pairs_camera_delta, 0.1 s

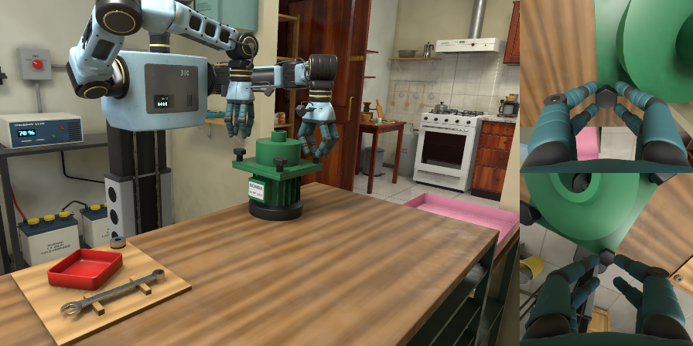R -54 -112 998, -3 97 25, -24 23 -94, 18, tips 19 -17 131, 19 18 131, -19 18 131, -19 -18 131. L 157 -62 1011, -3 97 25, -70 -20 69, 21, tips 19 19 131, 19 -19 131, -19 -19 131, -19 19 131. Base. Camera 1253, 3 -97 -25

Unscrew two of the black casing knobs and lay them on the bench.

R: position x=+0 y=+3 z=+1 rotation rx=-0.1 ry=+0.4 rz=-0.1 grip=+4 thumb thumb_x=+0 thumb_y=-2 thumb_z=+1 index index_x=+0 index_y=+2 index_z=+1 middle middle_x=+0 middle_y=+2 middle_z=+1 ring ring_x=+0 ring_y=-2 ring_z=+1 | L: position x=+0 y=+0 z=+0 grip=+1 thumb thumb_x=+0 thumb_y=+0 thumb_z=-1 index index_x=+0 index_y=+0 index_z=+0 middle middle_x=+0 middle_y=+0 middle_z=+0 ring ring_x=+0 ring_y=+0 ring_z=+0 | base forward=+0 left=+0 turn_left=+0.0
